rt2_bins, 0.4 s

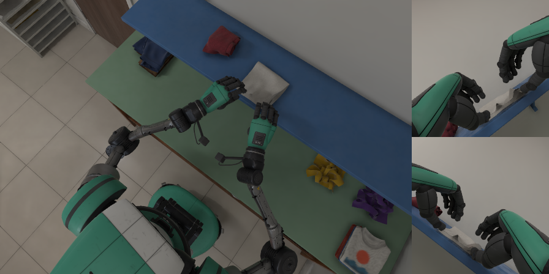R 584 -29 479, 80 33 -51, 47 19 86, 25, tips 16 27 124, 21 67 125, 4 66 125, -13 67 122, -28 69 109. L 596 59 479, 80 -33 -50, -46 19 -87, 25, tips 15 -27 125, 21 -67 125, 4 -66 126, -13 -67 122, -28 -69 110. Base. Camera 242 -71 1219, 21 17 -96, 61 -80 0

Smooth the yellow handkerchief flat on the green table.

0 108 121 135 124 136 128 187 128 128 128 128 128 128 128 128 128 128 128 128 128 128 128 105 136 135 131 135 128 189 128 128 128 128 128 128 128 128 128 128 128 128 128 128 128 128 128 128
